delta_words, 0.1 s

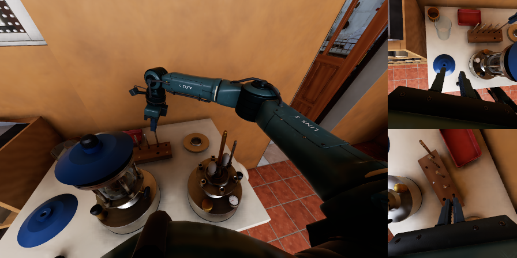R -169 343 420, -25 97 0, 2 1 100, 7. L -436 199 110, 2 91 42, 100 -1 -3, 32. Base. Camera 488, 0 64 77, 100 0 0

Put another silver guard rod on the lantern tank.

R right 29 up 27 away 5 ccw 3 close 7 L right 0 B500500500
